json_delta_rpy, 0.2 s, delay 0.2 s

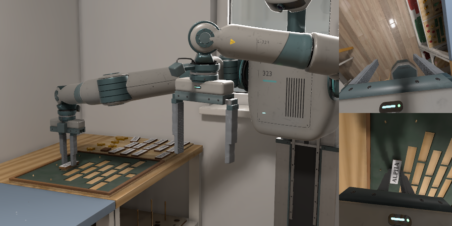R 381 -761 32, 0 0 -100, -25 97 0, 29. L 709 92 272, 0 0 -100, 0 -100 0, 128. Camera 1659 752 572, -77 -61 -18, -62 78 0

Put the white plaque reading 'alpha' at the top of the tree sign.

{"right": {"position": {"x": 0.3, "y": -0.1, "z": -2.4}, "grip": 0.17}, "left": {"position": {"x": -0.1, "y": 0.3, "z": 0.1}}}
